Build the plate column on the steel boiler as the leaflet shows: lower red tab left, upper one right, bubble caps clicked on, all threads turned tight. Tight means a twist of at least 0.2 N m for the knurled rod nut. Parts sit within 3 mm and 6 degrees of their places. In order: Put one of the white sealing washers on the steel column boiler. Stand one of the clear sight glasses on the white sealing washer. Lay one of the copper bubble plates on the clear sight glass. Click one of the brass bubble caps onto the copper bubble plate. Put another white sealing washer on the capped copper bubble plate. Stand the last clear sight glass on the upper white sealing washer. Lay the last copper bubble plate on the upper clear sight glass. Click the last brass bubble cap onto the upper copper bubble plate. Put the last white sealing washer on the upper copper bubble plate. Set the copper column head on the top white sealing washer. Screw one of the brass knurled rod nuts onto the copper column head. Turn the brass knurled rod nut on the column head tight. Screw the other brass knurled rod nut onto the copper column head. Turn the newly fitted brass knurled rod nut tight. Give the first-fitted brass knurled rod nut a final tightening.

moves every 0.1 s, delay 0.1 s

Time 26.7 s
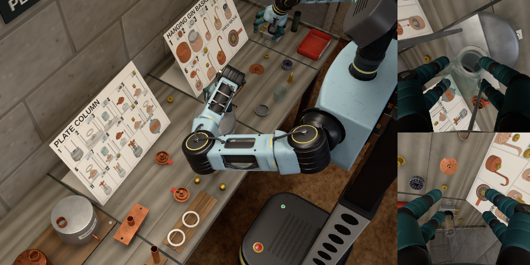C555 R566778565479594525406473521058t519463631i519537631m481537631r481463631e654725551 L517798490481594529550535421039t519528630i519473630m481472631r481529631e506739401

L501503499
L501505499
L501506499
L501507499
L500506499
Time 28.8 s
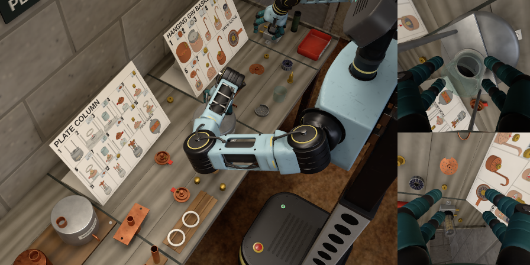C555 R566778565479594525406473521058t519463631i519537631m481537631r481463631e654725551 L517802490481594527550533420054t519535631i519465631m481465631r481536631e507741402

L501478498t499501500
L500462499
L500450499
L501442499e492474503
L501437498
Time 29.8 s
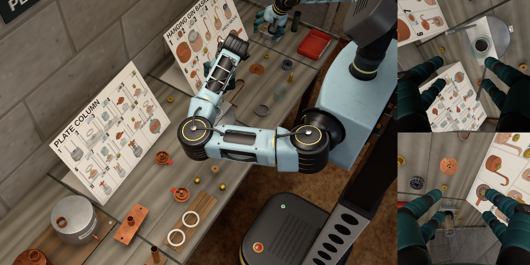C555 R566778565479594525406473521058t519463631i519537631m481537631r481463631e654725551 L517764490481594527550533420055t518536631i519465631m481464631r481536631e503725403

L471475479497506501500
L457490470497509502500
L446499462496512505500e494495455
L438510456496515509500e496496448
Re500497501 L434519454495517512500
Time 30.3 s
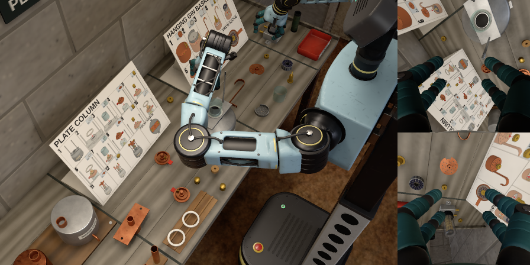C555 R566778565479594525406473521058t519463631i519537631m481537631r481463631e654725551 L500759479481595526537531413055t518536631i519465631m481464631r481536631e500722390

L436532455494519513500
L440544458492520512500
L449558464491520510500
L457569470490520507500
L466577477487521499500
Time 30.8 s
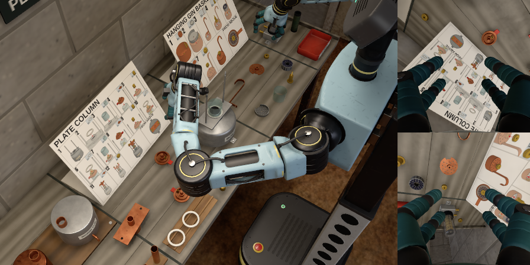C555 R566778565479594525406473521058t519463631i519537631m481537631r481463631e654724551 L477777463474594523508526404055t518536631i519465631m481464631r481536631e502725375

L474582482483521491500
L481585488481520484500
L487584493482517482500
L493577496486514485500
L498566498491510490500
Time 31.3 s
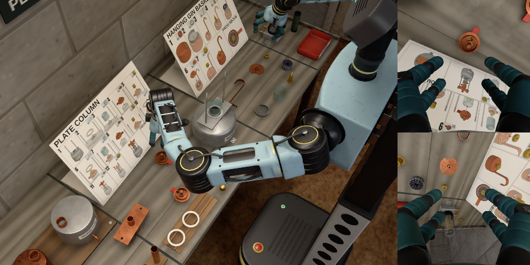C555 R566778565479594525406473521058t519463631i519537631m481537631r481463631e654724551 L469809458495600505485504401055t518536631i519465631m481464631r481536631e503736388

L501551498495506495500e510518532
L502537499
L502522499
L502511500
hold
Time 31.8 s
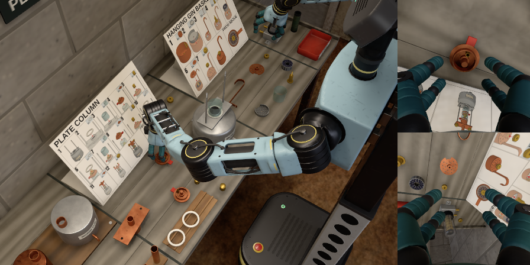C555 R566778565479594525406473521058t519463631i519537631m481537631r481463631e655724551 L469824458500600500480500402055t518536631i519465631m481464631r481536631e506741396

hold
hold
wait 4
L502499500
hold
hold
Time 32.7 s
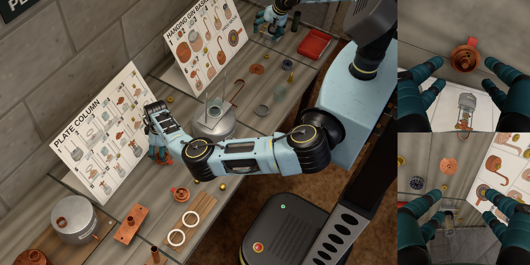C555 R566778565479594525406473521058t519463631i519537631m481537631r481463631e655724551 L469824458500600500480500402055t518536631i519465631m481464631r481536631e506741397

hold
hold
L501507497
L501515496
L501522496
L501526497
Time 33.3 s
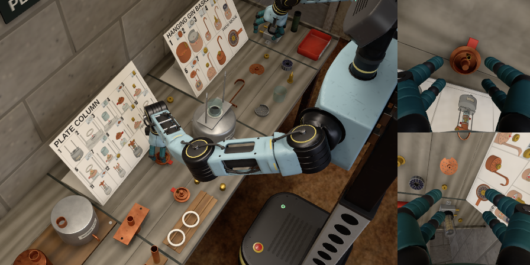C555 R566778565479594525406473521058t519463631i519537631m481537631r481463631e655724551 L469827458500600500480500402055t518536631i519465631m481464631r481536631e507743398

L500524498
L501521498
L501513498500500501500
hold
hold
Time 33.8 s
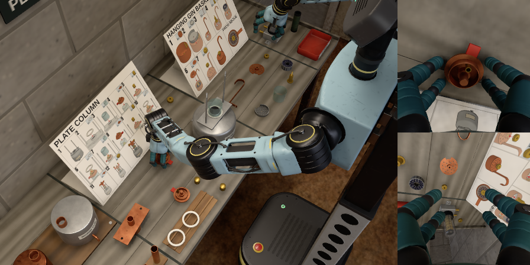C555 R566778565479594525406473521058t519463631i519537631m481537631r481463631e655724551 L469835457500600500480500402055t518536631i519465631m481464631r481536631e510746401

hold
hold
L500500499t500488500i500512500m500512500r500488500
hold
Lt500488500m500511500r500489500
Lt500499499i500504499m500504499r500496499
